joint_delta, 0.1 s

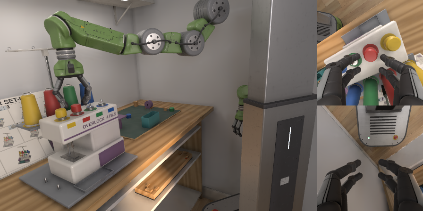R joints -28 -56 60 60 21 -76 -41, 229 -117 687, 0 0 -100, 0 100 0, 40, tips 18 -28 146, 18 28 147, -18 28 147, -18 -28 147. L joints 94 42 41 26 54 -140 -122, 35 782 1065, 0 0 -100, -14 99 0, 46, tips 18 31 146, 18 -31 147, -18 -31 146, -18 31 147. Torso joints 775. Base. Camera -742 719 1236, 92 -29 -27, -32 -94 -7

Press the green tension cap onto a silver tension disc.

R501500500500500500499501i500500500m500500500r500500500 L497523561444544443545499t500500500i500501500m500500500r500500500 B500500500
